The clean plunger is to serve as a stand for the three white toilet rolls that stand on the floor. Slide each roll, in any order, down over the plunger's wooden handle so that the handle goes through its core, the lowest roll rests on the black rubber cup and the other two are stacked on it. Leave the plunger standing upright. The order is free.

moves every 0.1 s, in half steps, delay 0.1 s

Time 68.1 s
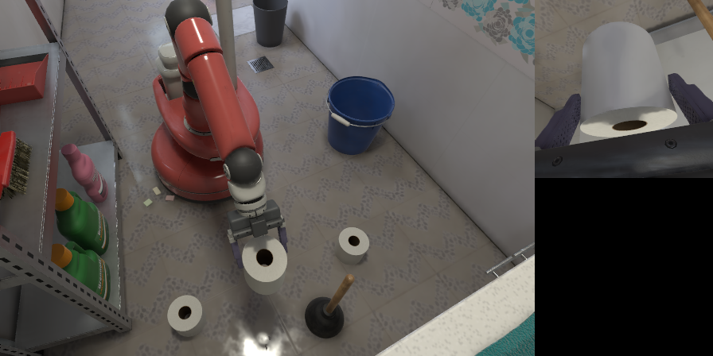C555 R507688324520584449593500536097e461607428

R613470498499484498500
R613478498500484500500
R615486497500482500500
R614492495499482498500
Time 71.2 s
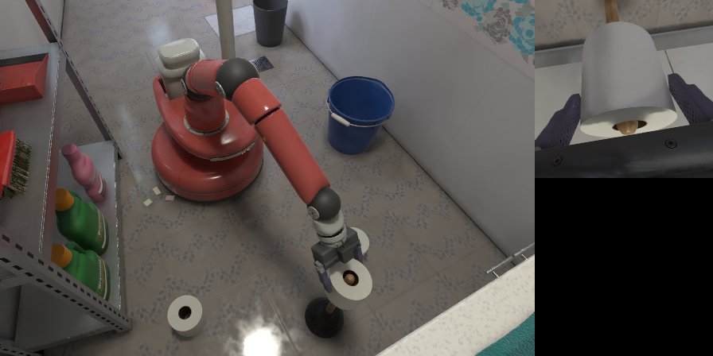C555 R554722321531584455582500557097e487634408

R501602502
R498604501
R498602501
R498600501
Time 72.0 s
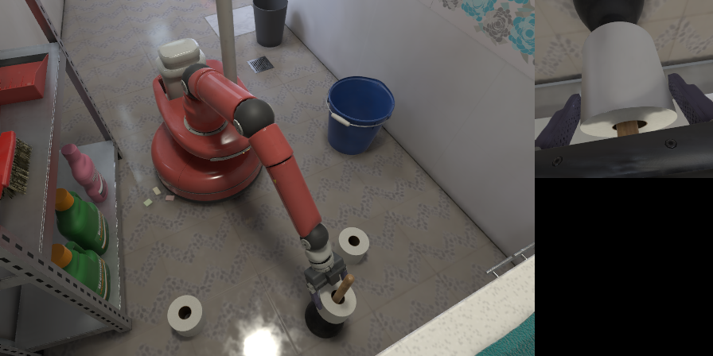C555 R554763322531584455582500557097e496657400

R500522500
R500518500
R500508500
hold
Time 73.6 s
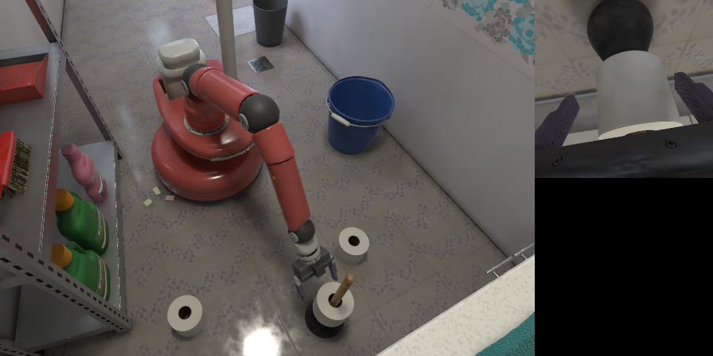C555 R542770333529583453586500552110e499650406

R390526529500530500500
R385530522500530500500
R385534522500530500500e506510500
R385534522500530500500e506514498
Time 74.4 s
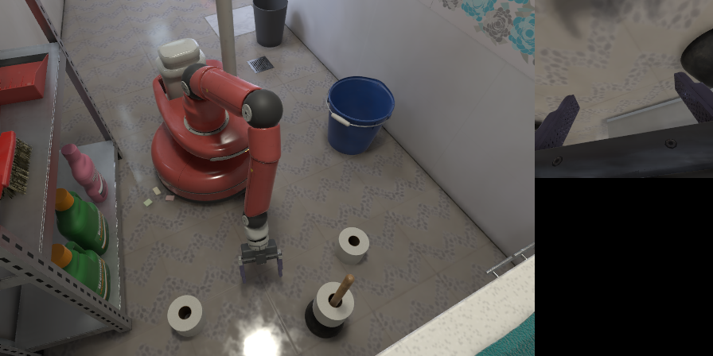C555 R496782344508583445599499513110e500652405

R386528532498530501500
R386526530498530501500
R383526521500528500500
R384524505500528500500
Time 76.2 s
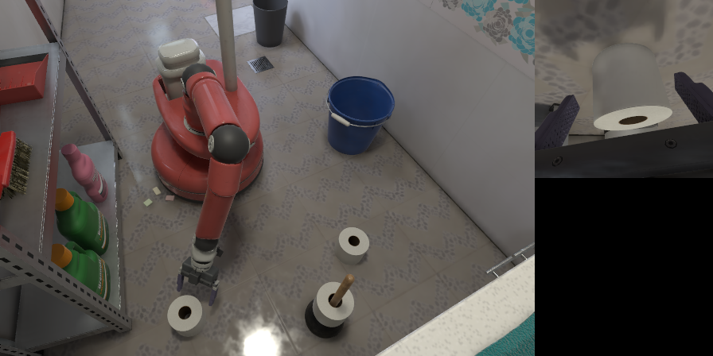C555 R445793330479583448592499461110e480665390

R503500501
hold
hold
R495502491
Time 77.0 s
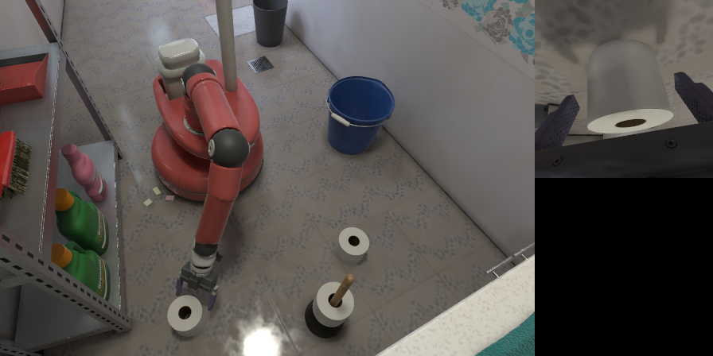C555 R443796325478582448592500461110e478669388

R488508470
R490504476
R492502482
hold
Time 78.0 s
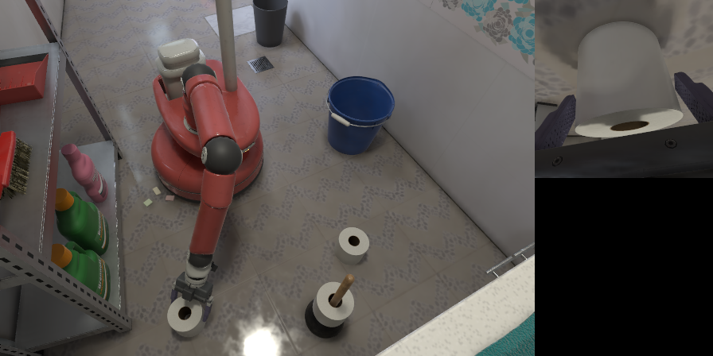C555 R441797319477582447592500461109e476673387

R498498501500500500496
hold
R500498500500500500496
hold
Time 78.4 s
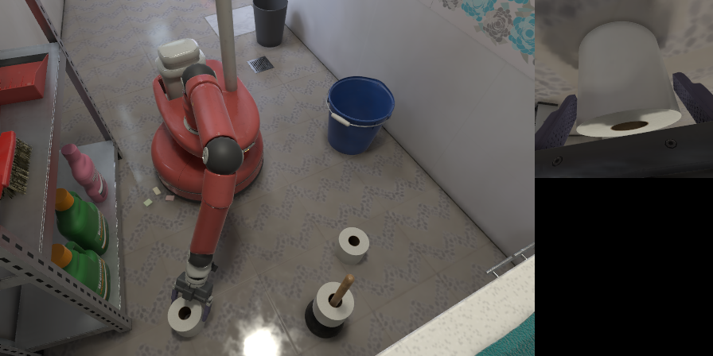C555 R441797319477582447592500461106e475673387

R500498500500500500496
R500490500
R500476500500498500496
R503448497500494500500
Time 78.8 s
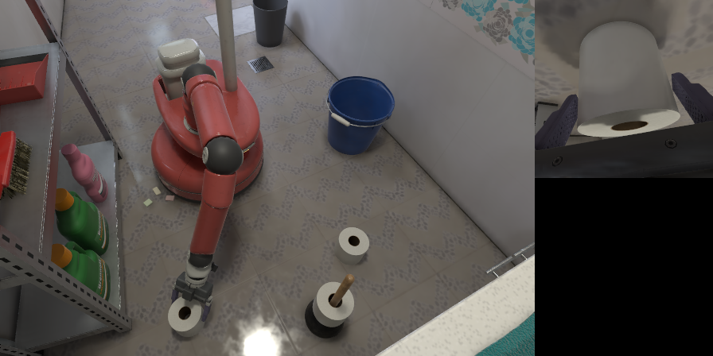C555 R441797319477582448592501461104e475671387

R507420496500490500496
R512400492500486500500
R517392488500484500496
R522388484500482500500
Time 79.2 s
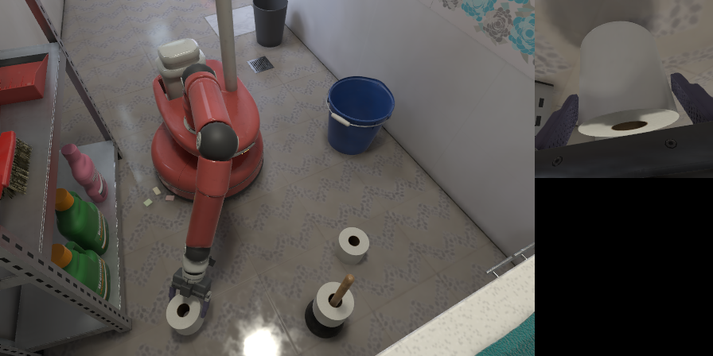C555 R442780318481582446595501468102e471654390

R526388483499480498506
R532390481499480498500
R536392482500482500506
R543394482500482500500
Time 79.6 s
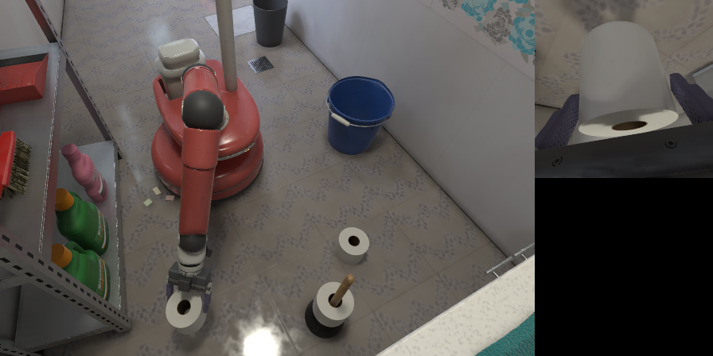C555 R448758314490582444598500482100e464636398

R545394482498482501500
R549396482498482501506
R554398485500480500500
R557400488499482498500
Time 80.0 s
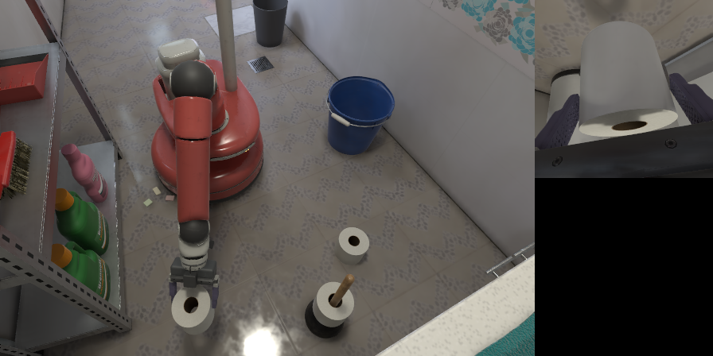C555 R458737311496582443600501494099e459624406

R562402491499482498500
R569406493500482500500
R572408494500480500500
R575412499500480500506
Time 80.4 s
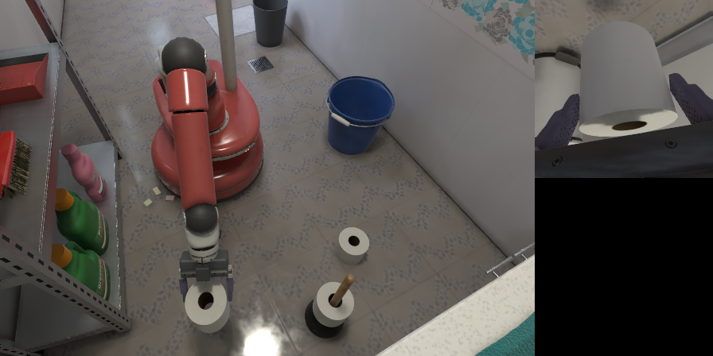C555 R471717309504582443600500508099e457617413

R578416502499482498500e494482521
R586422506499482498500
R588426508500482500500
R594432512498480501500
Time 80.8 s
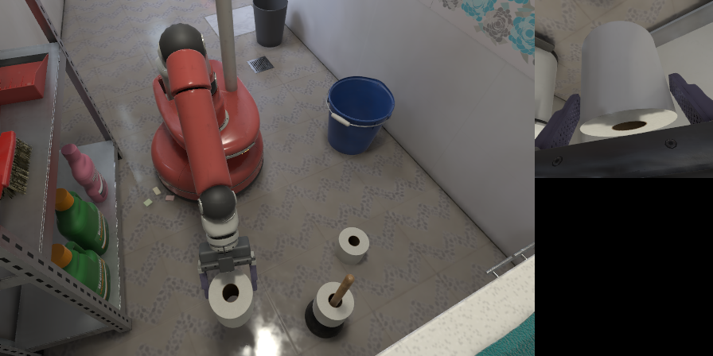C555 R488700309512582444598500521098e457614417

R597440515498480501506
R600446518499482498500
R605454519499482498500
R607462520500482500500
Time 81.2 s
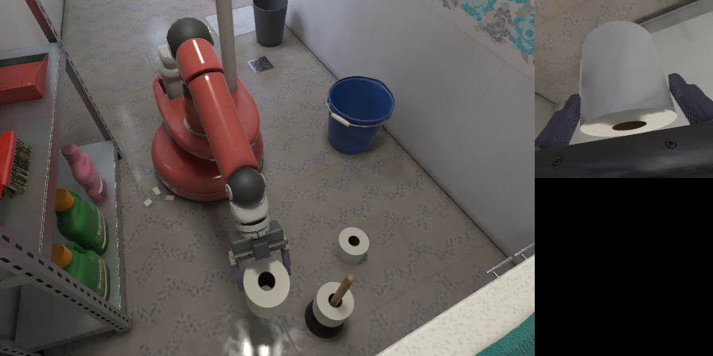C555 R508689312519582446594500534098e462613419

R610472522500482500500
R610480524499482498500
R610490524499480498500
R610496522499480498506
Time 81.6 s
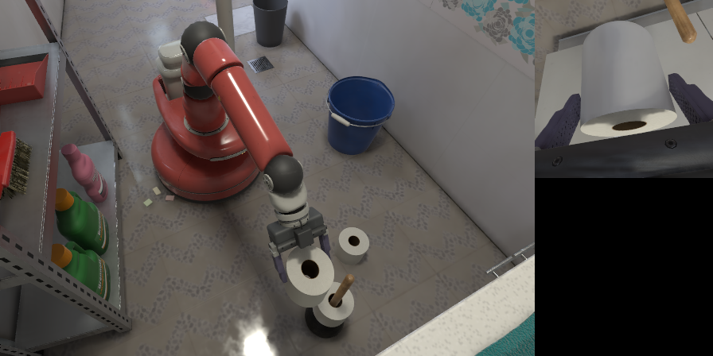C555 R531684317526582449589500546098e470616418

R605504519500482500500
R586506514500486500500
R562504512
R533502506
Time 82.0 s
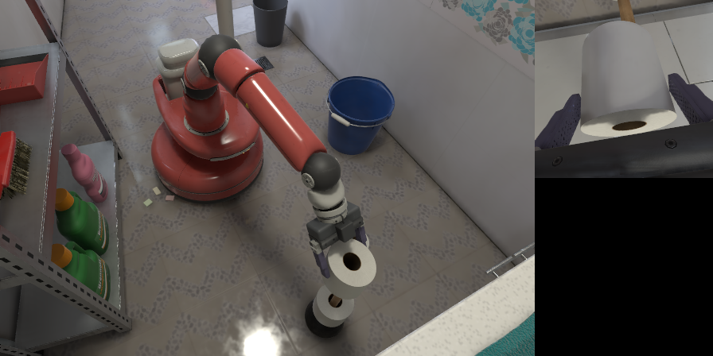C555 R551685320532582453583500556097e479622415

R513500502497498499500
hold
hold
hold
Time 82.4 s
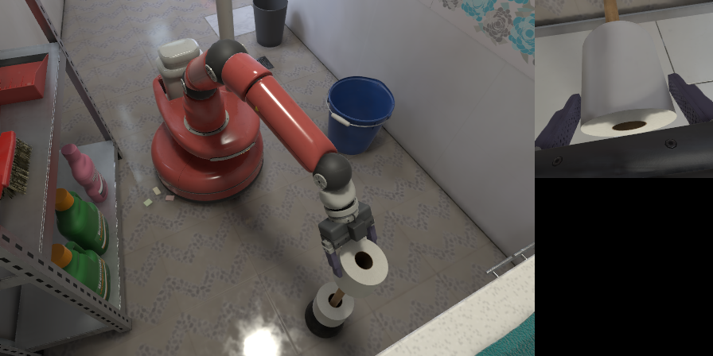C555 R554685321533582453582500557097e480623415

hold
hold
R496496501
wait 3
R498510501502500499500
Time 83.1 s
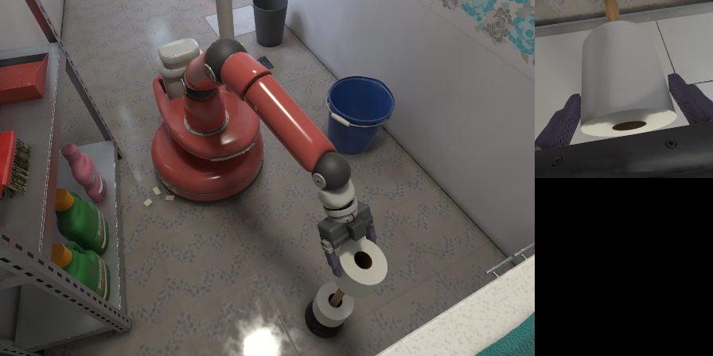C555 R554685321533582453582500557097e480622415

R497522503
R497534503
R499538503
R498548501
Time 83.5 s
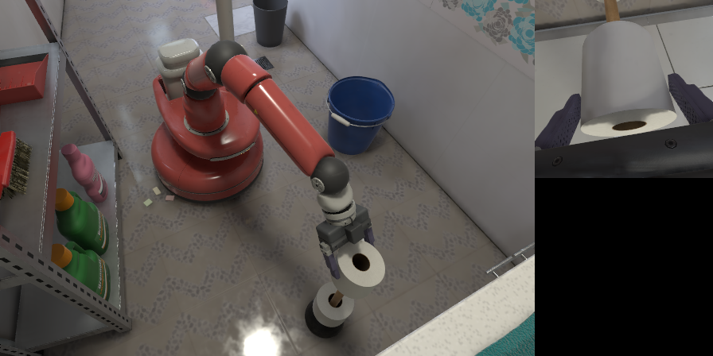C555 R554691321533582453582499557097e480623414

R498558501
R498574501
R501590502
R498598501
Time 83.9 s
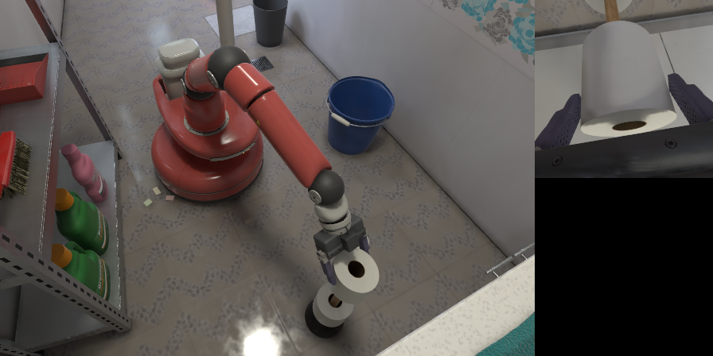C555 R554704321533582453582499557097e482627411

R498600501
R498598501
R500598500
R499590503
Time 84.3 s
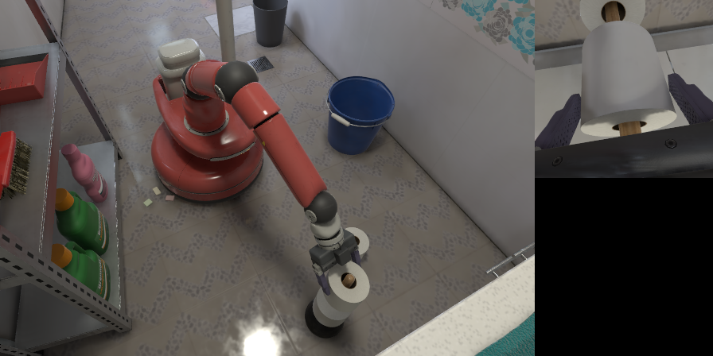C555 R554726321533582453582499557097e487636407

R499580503
R499556503
R498536501
R498522501
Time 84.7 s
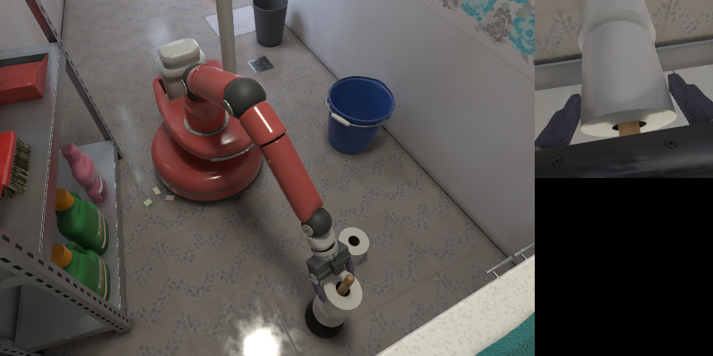C555 R554741321533582453582500557097e490642405

R500516500
R499508498
hold
hold
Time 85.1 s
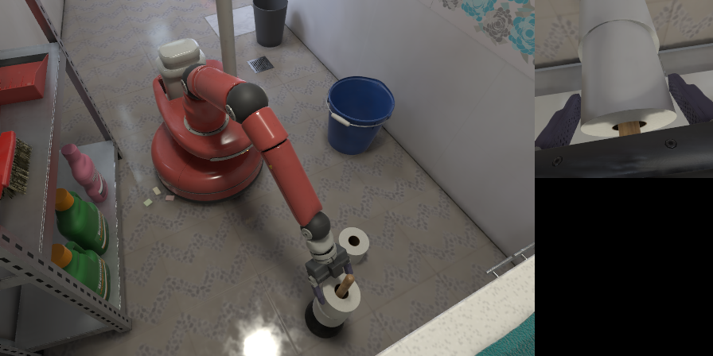C555 R554744321533582453582500557097e491644404

hold
R499500503500500500513
hold
hold
hold
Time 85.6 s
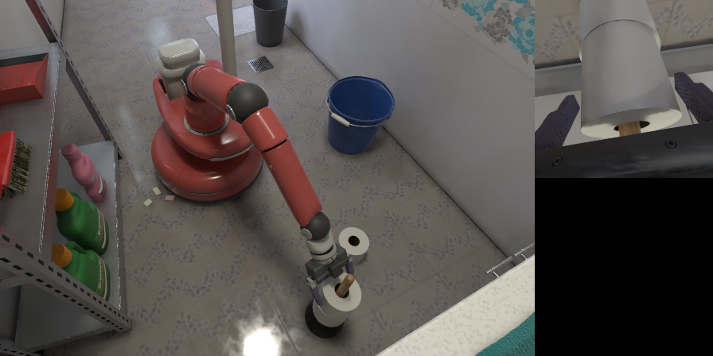C555 R554744321533582453582500557110e491644404

R494498506
R487498519
R475498539
R465500562500498500500
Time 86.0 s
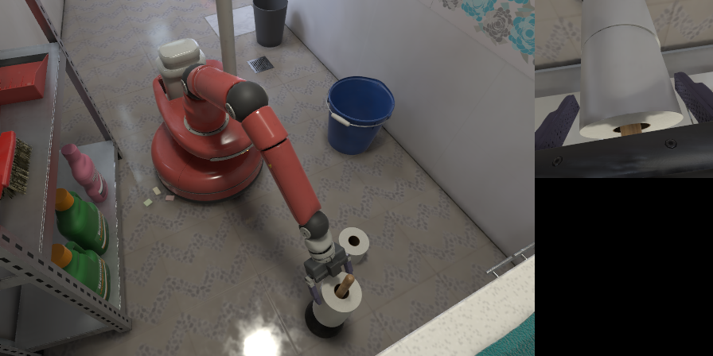C555 R552745324533582453582500557110e491640406

R464514579500492500500
R476536589500486500500
R492558593500484500500
R502568592500484500500
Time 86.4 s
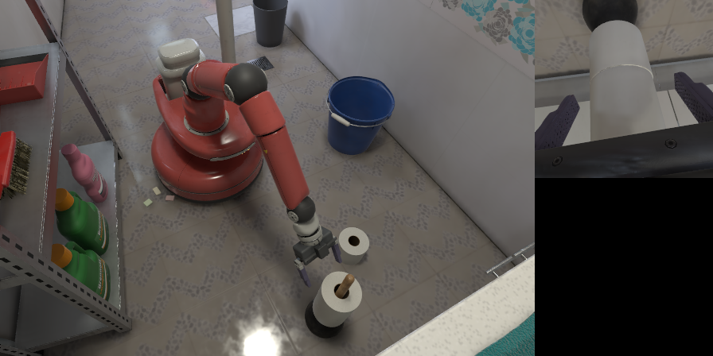C555 R546749340536582455578500562110e492634412

R505574589503482501500e545524515
R504572587502482499500e549530514
R503572589500482500500e549532516
R501570590500482500500e549536516
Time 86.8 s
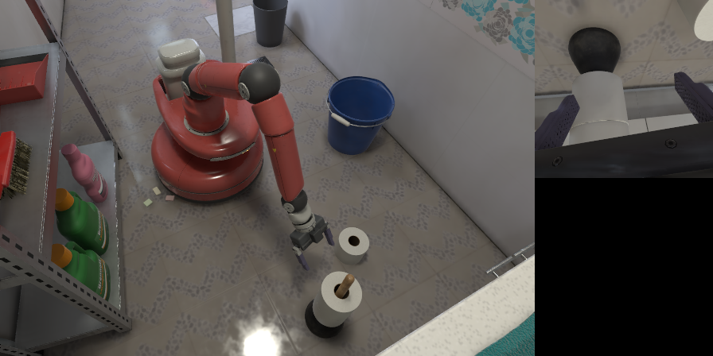C555 R547765359541582460570499571110e502639415

R498568593500482500500e547540516
R498564593500484500500
R501564594500484500500
R509564594500482500500
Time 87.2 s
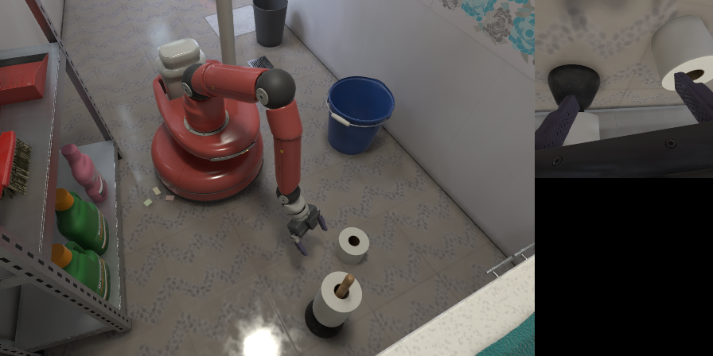C555 R547779378545582465561500579110e512647420

R529560579500482500500
R563550551500482500500
R586536519500482500500
R595520489500484500500
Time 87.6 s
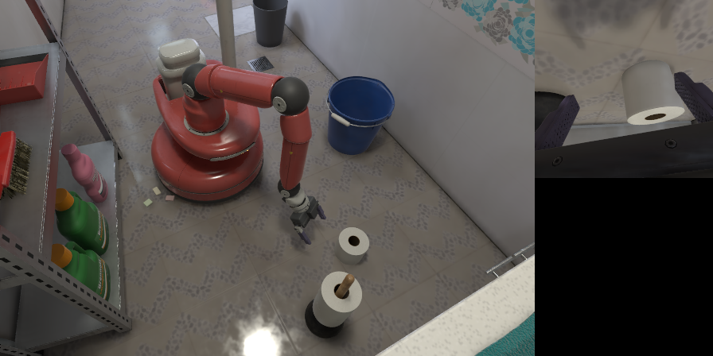C555 R556791391549582472550500587110e520658423

R582508474500486500500
R559500475500490500500
R533498485
R515498493499498498500
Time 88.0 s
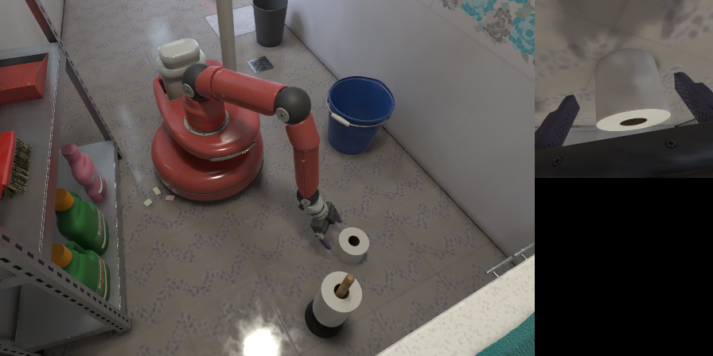C555 R571793387551583476542500591110e520662421

hold
hold
hold
R508500498
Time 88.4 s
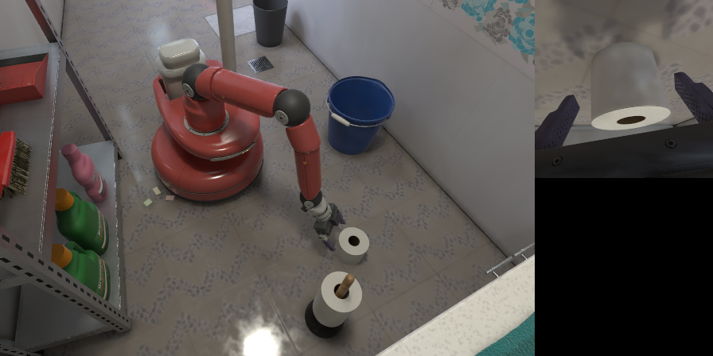C555 R572793387552582476542500591110e520662420

R517506493
R529514486
R536516482
R534512483
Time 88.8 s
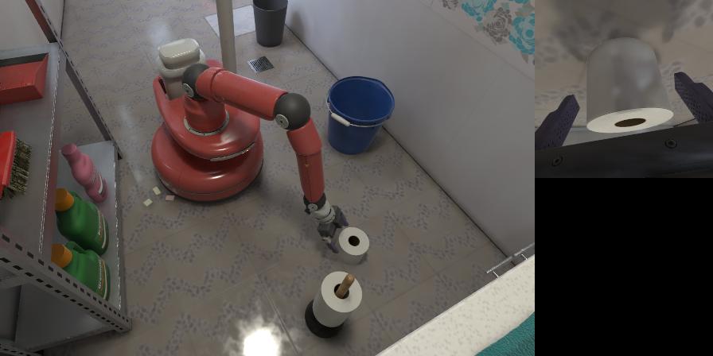C555 R577796384552582476542500591110e520667419

R527508485
R522504489
R518502492
hold
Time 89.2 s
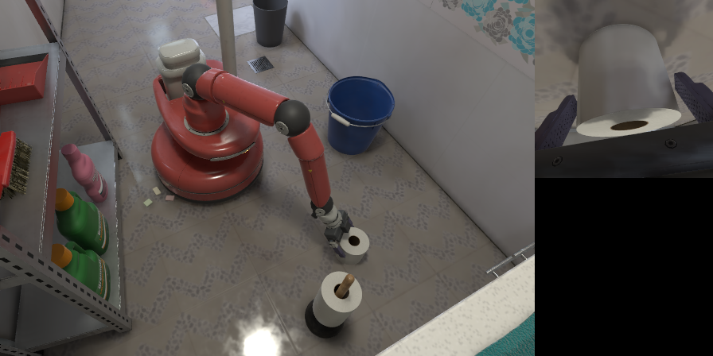C555 R582797382552582476542500591110e520670418

hold
hold
R499496498499500498496
hold
hold
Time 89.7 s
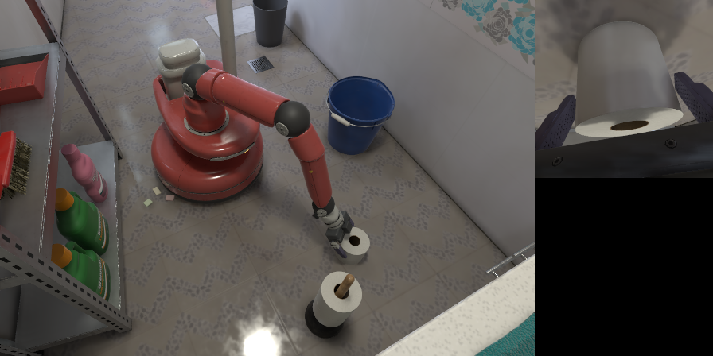C555 R583797382552582476542500591109e520671418

R500498500500500500496
R500498500500500500506
R500498500500500500506
hold
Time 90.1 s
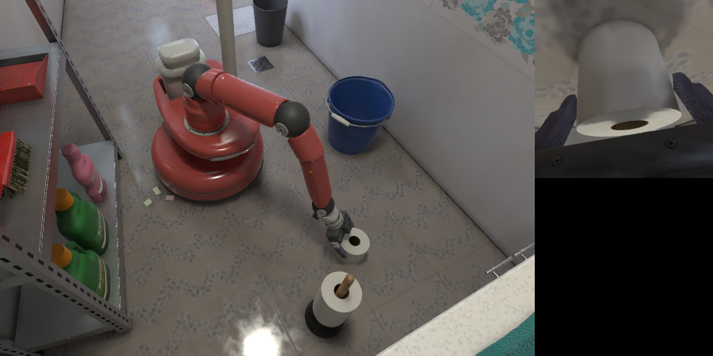C555 R583797382552582476542500591106e520671418

R500498500500500500506
R500490500
R500474500500500500506
R501446497500502500500
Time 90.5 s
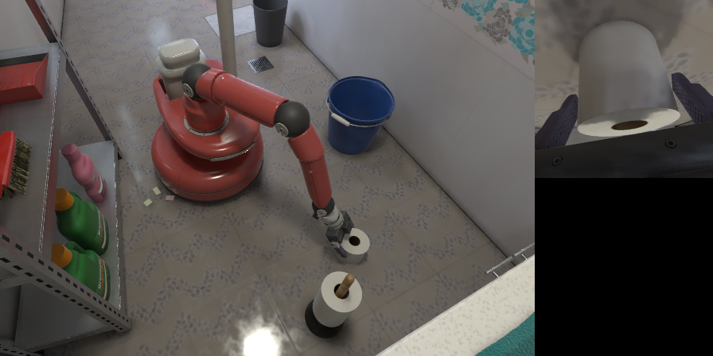C555 R583797382552582476542500591104e520669418

R503418495500506500506
R505396488499510498500
R505386484499512498506
R506384479500512500500
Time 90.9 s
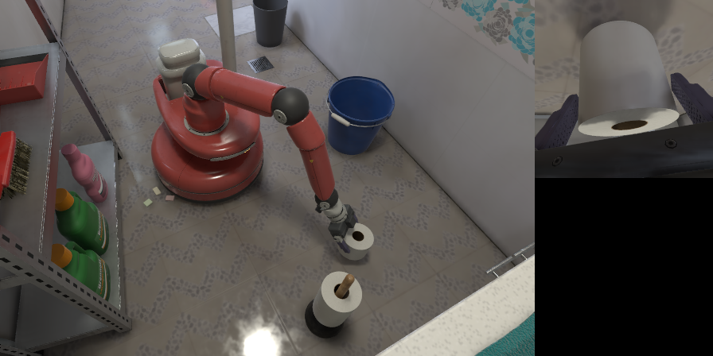C555 R583780380551582473546500589102e517653421

R507384477500512500506
R505386471502512499500
R505388469500512500506
R504386465500512500500
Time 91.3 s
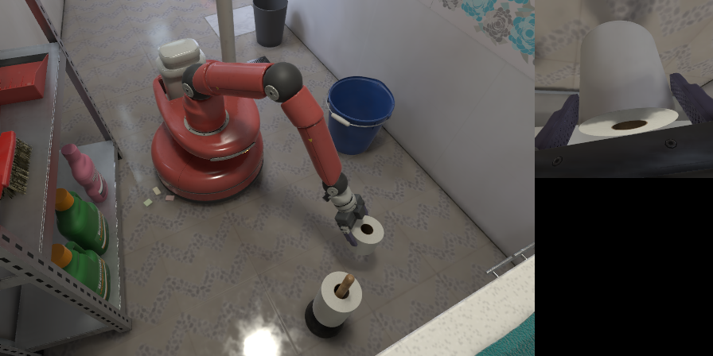C555 R584756375548582470554499584100e509639424

R504388465499512498500
R501388462499514498506
R498390461500512500500
R495388458500512500500
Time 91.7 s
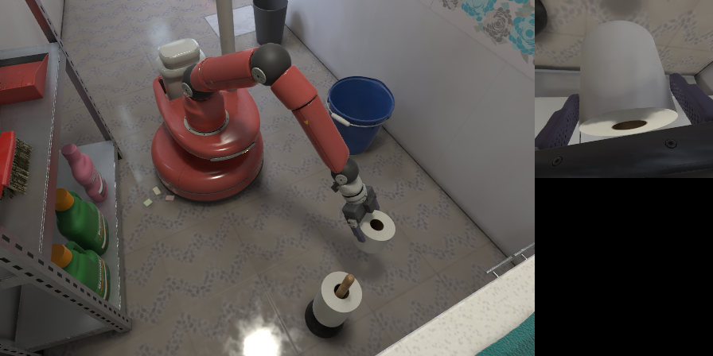C555 R585734367546582465561500579100e502628426

R490392455500512500500
R486392456499512498500e468474500
R481394454499512498500e468476498
R473398448500514500506e470480497
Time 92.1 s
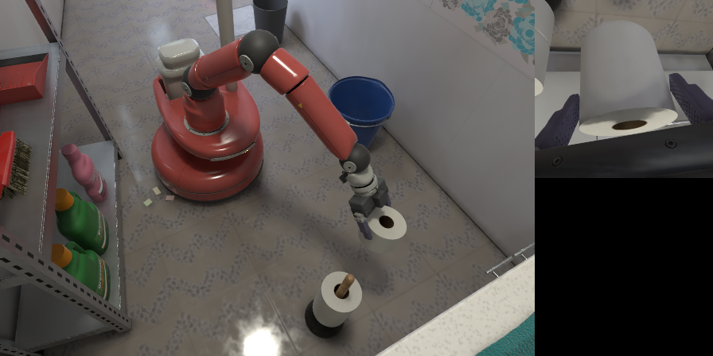C555 R583712358542582462568499574099e495622427

R466402446500512500500
R456410441498512501500
R448416435497512499500
R440432431499514498500
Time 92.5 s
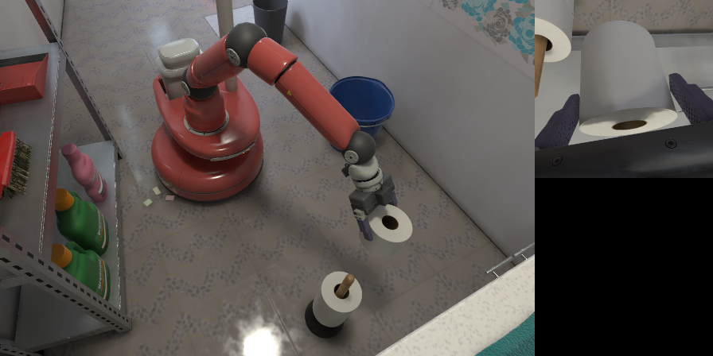C555 R575693346538582458574500567099e488619426

R431448423500512500500
R428470420500512500500
R430490417500512500500
R442502428497510499500
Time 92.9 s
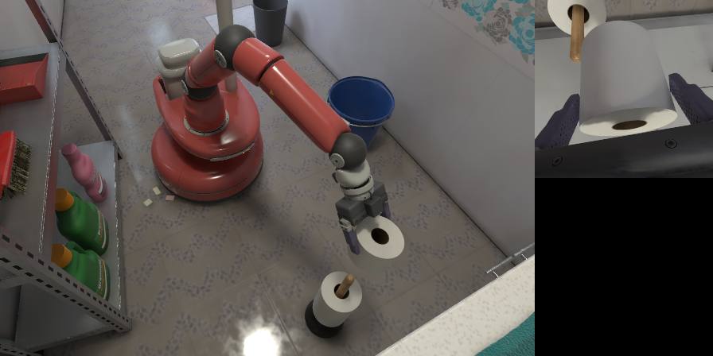C555 R562684331535582455580499560099e483620420

R458508448
R476504472500502500500
R490500488
hold
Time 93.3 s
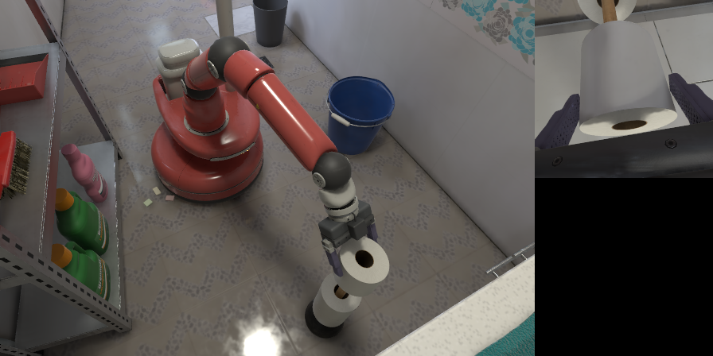C555 R555685321533582453582499557099e481623416

hold
R497508503498502501500
R495520504
R497532503
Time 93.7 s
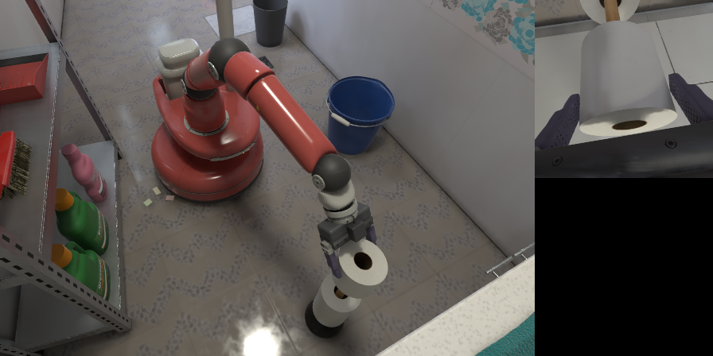C555 R554687321532582452582500557098e482622416

R496538501
R498544501500500500506
R498550501
R500566500
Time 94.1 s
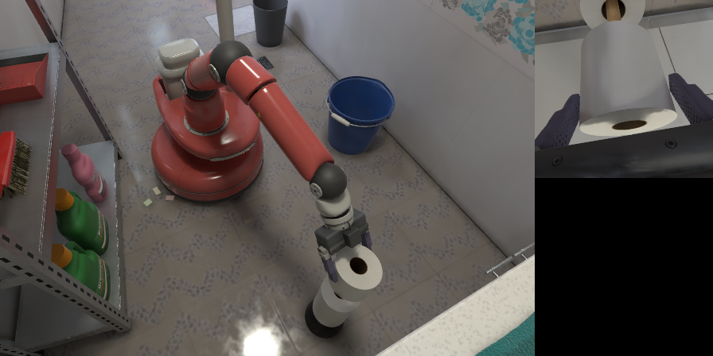C555 R554697321532582453582500557098e483624415

R498582501
R499582503
R499570503
R500550500
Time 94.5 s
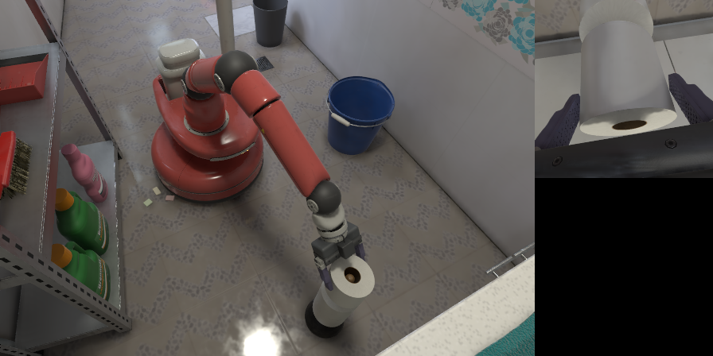C555 R554713321532582453582500557098e485629412

R498534501
R498520501
R498516501
hold
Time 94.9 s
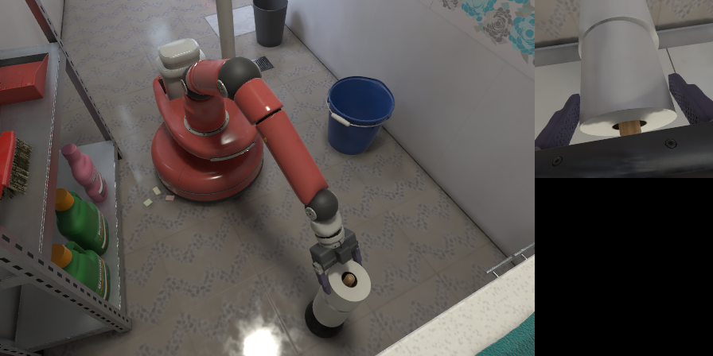C555 R554719321532582453582500557098e487631410

hold
hold
R498500501500500500512
hold
hold
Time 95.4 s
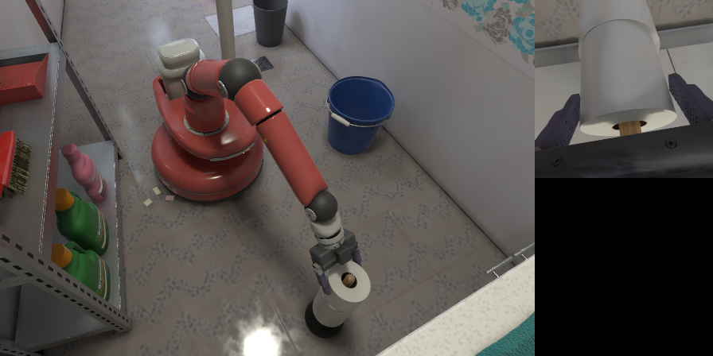C555 R554720321532582452582500557107e487632410

hold
R499498503
R493496511
R484492524
R470484543
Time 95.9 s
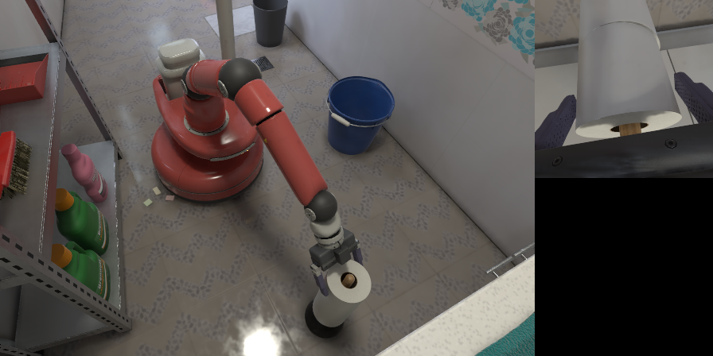C555 R553720322532582452582500557110e486629412

R459474561
R451460570
R450450573
R454442565
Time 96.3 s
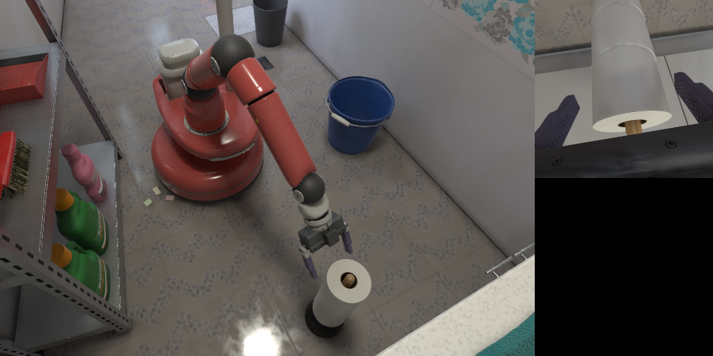C555 R545714335532581452582500557110e480616423

R461442556
R473452540
R483468524
R491484511
